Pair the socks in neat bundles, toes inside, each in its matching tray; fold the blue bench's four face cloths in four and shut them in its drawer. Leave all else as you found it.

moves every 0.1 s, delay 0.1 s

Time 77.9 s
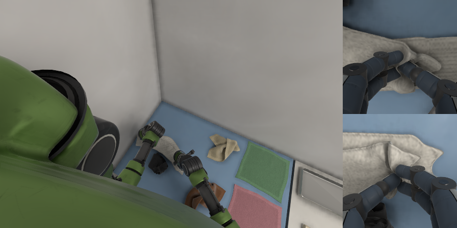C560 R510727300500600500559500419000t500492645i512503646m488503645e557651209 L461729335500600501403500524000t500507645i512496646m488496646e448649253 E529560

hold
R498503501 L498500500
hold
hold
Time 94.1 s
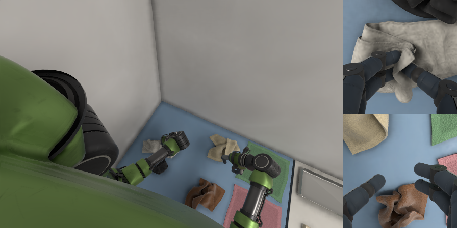C560 R575700292500600501578500437036t500473645i512526647m488526647e545650206 L493727323500600500411500545000t500508644i512493646m488493646e444650263 E529560

Lt500519502i500481501m500481502
Lt500516502m500485502
Lt500506501i500494501
Lt500501500m500496500
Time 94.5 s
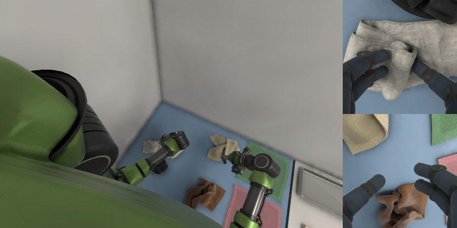C560 R575700292500600501578500437036t500473645i512526647m488526647e545650206 L493727323500600500411500545032t500525645i512476646m488477647e444650262 E529560

hold
Lt500499500
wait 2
Lm500501500
hold
L500499499
L500496499
L499493499
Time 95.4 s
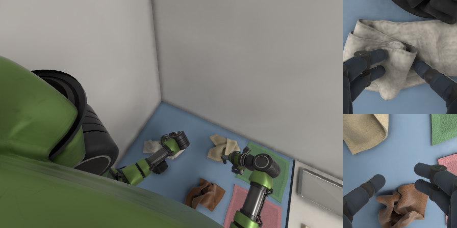C560 R575700292500600501578500437036t500473645i512526647m488526647e545650206 L493726323500600500411500545035t500526646i512475647m488474646e444650263 E529560

L499490500
L498489500
L498488500m500501500
L498487500500499500500
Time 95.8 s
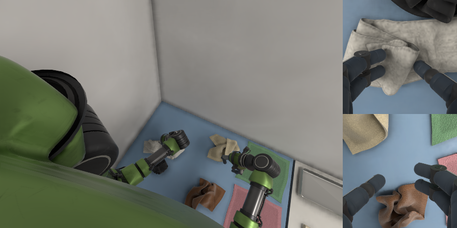C560 R575700292500600501578500437036t500473645i512526647m488526647e545650206 L493723324500600500411500545035t500526646i512475647m488474646e444650262 E529560

L495487500500497500500
L492487500500494500500
L486486500500492500500
L481485500500491500500
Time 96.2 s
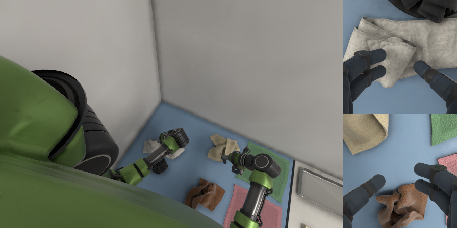C560 R575700292500600501578500437036t500473645i512526647m488526647e545650206 L492719324500600500409500542034t500526646i512475647m488475646e443650261 E529560

L475485501500491500500
L471484501501491500500
L466484501501491501500
L467485500500491501500
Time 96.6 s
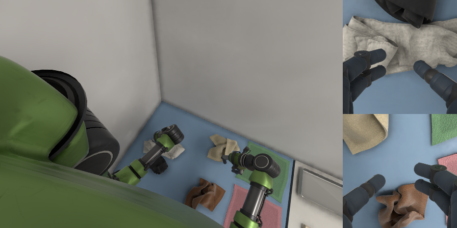C560 R575700292500600501578500437036t500473645i512526647m488526647e545650206 L484714324501600500405501532034t500526646i512475647m488475646e441649257 E529560

L477489500
hold
hold
hold
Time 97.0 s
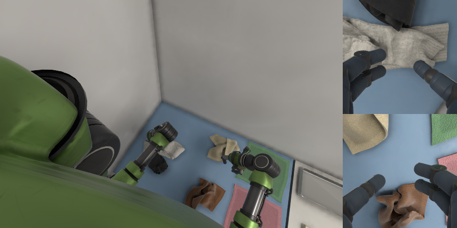C560 R575700292500600501578500437036t500473645i512526647m488526647e545650206 L477711325500600500403500526034t500526646i512475647m488475646e440648253 E529560

hold
L491507503500498500500
L483514505500496500500
L478519507500494500500
L478521507501494500500
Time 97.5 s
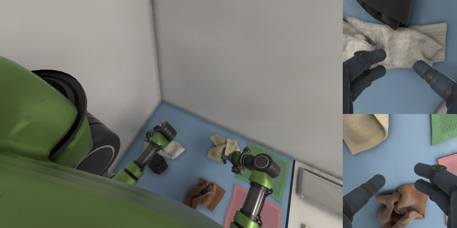C560 R575700292500600501578500437036t500473645i512526647m488526647e545650206 L474713326500600500403500524034t500526646i512475647m488475646e441648252 E529560

L481521506501494500500
L484521504501494500500
L488520503
L491520501
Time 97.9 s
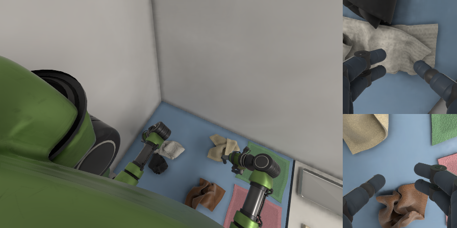C560 R575700292500600501578500437036t500473645i512526647m488526647e545650206 L468720328500600500402500517034t500526646i512475647m488475646e444648251 E529560

L494519500
L496517500500500500500
L498514500
L499511500
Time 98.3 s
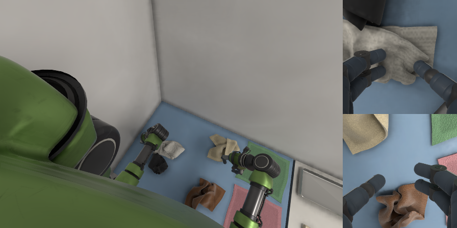C560 R575700292500600501578500437036t500473645i512526647m488526647e545650206 L466726328500600500401500515034t500526646i512475647m488475646e445649251 E529560

L499508499
L499507499
L499505499
L500504499
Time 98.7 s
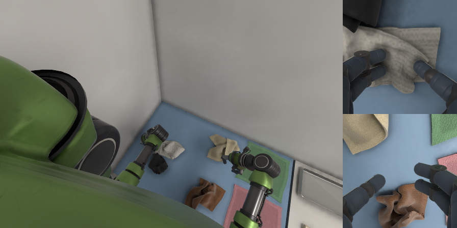C560 R575700292500600501578500437036t500473645i512526647m488526647e545650206 L465730328500600500401500515034t500526646i512475647m488475646e445649252 E529560

hold
Lm500499500
hold
Lm500499501
hold
Lm500499501
Lt500495500i500505500m500504500
L500503499m500505500
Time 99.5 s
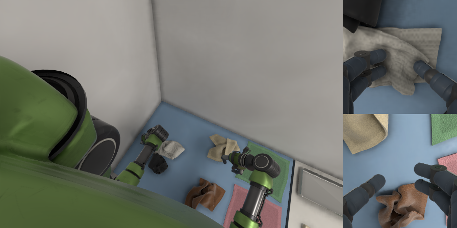C560 R575700292500600501578500437036t500473645i512526647m488526647e545650206 L465730329500600500401500515034t500526645i512475647m488476647e445649252 E529560

L501503499t500495500i500505500
L502503498t500495500i500505500m500505500
L502503498t500495500i500505500m500504500
L502503498m500504500
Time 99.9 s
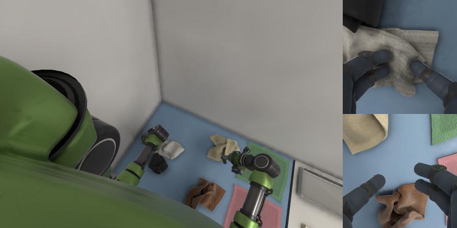C560 R575700292500600501578500437036t500473645i512526647m488526647e545650206 L466730329500600501401500515024t500521645i512480646m488480646e445649252 E529560

L502503499t500496500i500504500m500504500
L502502499t500496500i500504500m500504500
L502502499t500496500i500504500m500504500
L502502498t500496500i500504500m500504500
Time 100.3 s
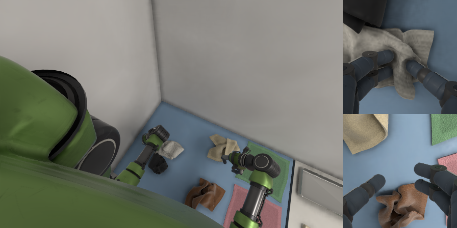C560 R575700292500600501578500437036t500473645i512526647m488526647e545650206 L467730329500600500401500515014t500516645i512484646m488485646e445649253 E529560

L502503498t500496500i500504500m500504500
L502503498t500496500i500504500m500504500
L502503499t500496500i500504500m500504500
L502503499t500501500i500504500m500504500
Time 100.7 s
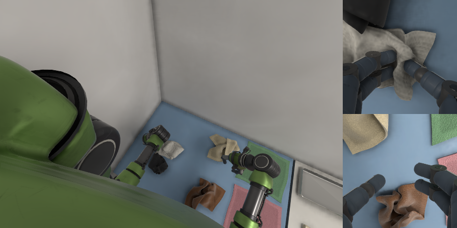C560 R575700292500600501578500437036t500473645i512526647m488526647e545650206 L467730328500600501401500515008t500513645i512488646m488488646e445649253 E529560

L502503499i500504500m500504500
Li500505500m500505500
Li500505500
Li500505500m500505500
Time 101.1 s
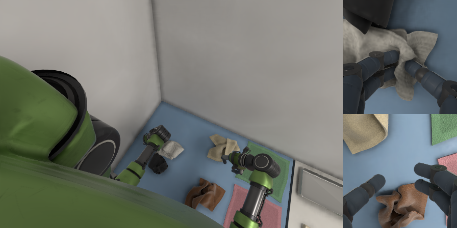C560 R575700292500600501578500437036t500473645i512526647m488526647e545650206 L468730328500600501401500515006t500515646i512491647m488492647e445649254 E529560

Li500505500m500505500
L499503499t500499500i500506500m500506500
Li500506500m500506500
Lt500492497i500506497m500506497
Lt500479491i500515492m500515492
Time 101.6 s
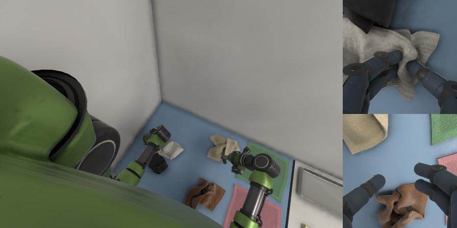C560 R575700292500600501578500437036t500473645i512526647m488526647e545650207 L468730328500600501401500515004t500516646i512496648m488495648e445649254 E529560

Lt500469483i500522486m500523486
Lt500467481i500523486m500524486
hold
hold
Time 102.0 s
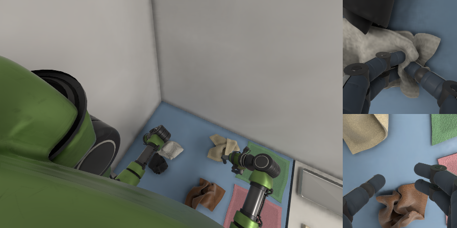C560 R575700292500600501578500437036t500473645i512526647m488526647e545650206 L468730328500600500401500515000t500513645i512498645m488498646e445649253 E529560

Lt500470482
L500501499
L502496501500501500500
L505489502500503500500
L508483504500504500500m500523486
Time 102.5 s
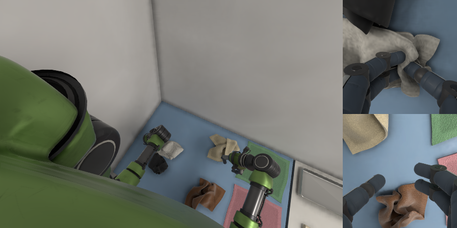C560 R575700292500600501578500437036t500473645i512526647m488526647e545650206 L469729328500600500401500516000t500512644i512498645m488498646e445649253 E529560

L512479503500505500500
L516476502500507500500
L520475501500508500500
L524473499500510500500
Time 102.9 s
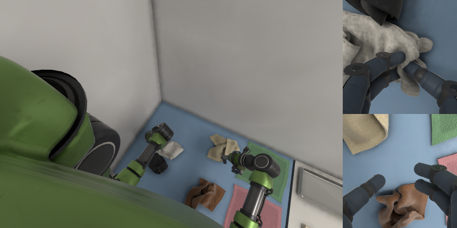C560 R575700292500600501578500437036t500473645i512526647m488526647e545650206 L473723329500600500403500522000t500512644i512498645m488498646e444649254 E529560

L527473498500510500500
L521480497
hold
hold
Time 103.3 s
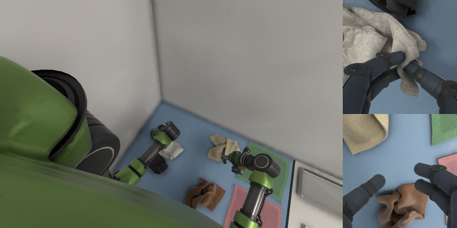C560 R575700292500600501578500437036t500473645i512526647m488526647e545650206 L480715329500600501405500531000t500512644i512498645m488498646e443649256 E529560

hold
hold
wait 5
L508494499500504500500
L517488498500507500500
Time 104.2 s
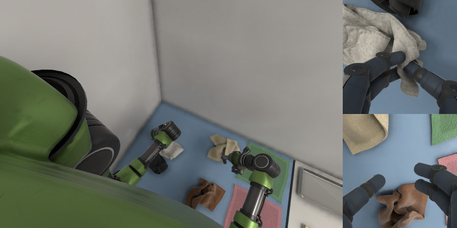C560 R575700292500600501578500437036t500473645i512526647m488526647e545650206 L481715329500600500405500532000t500512644i512498645m488498646e443650257 E529560

L525486496500510500500
L527489494500511500500
L528494492500511500500
L528498490500511500500
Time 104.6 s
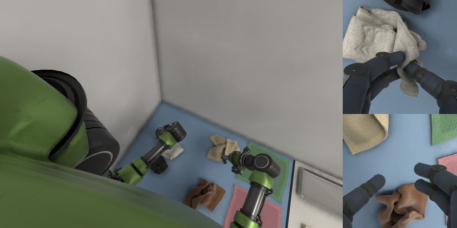C560 R575700292500600501578500437036t500473645i512526647m488526647e545650206 L489711328500600500409500542000t500512644i512498645m488498646e443650259 E529560

L527502488500511499500
L527505487500511499500
L526508487500510499500
L524512486500510500500
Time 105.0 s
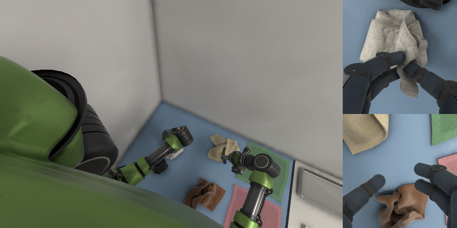C560 R575700292500600501578500437036t500473645i512526647m488526647e545650206 L498712324500600501415500553000t500512644i512499645m488498646e443650263 E529560

L522516486500509500500
L520519487499509500500
L518520488499508499500
L516519489500507499500
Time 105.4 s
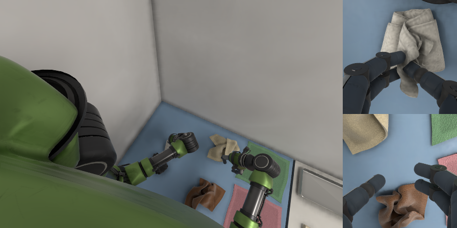C560 R575700292500600501578500437036t500473645i512526647m488526647e545650206 L505717320500600500421499561000t500512644i512499645m488498646e445651266 E529560

L513518489500507499500
L511517490500506500500
L507512493500504500500
hold
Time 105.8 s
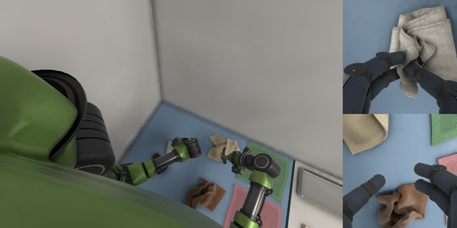C560 R575700292500600501578500437036t500473645i512526647m488526647e545650206 L509723317500600500426500567000t500512644i512499645m488498646e446651267 E529560

L501502498
hold
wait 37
L501502498500501500500
L502504498
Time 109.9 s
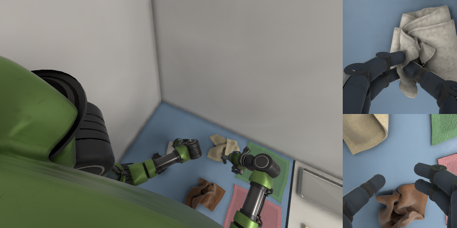C560 R575700292500600501578500437036t500473645i512526647m488526647e545650206 L510724316500600500426500568000t500512644i512499645m488498646e447651268 E529560

L502506497500502500500
L502506497
hold
hold
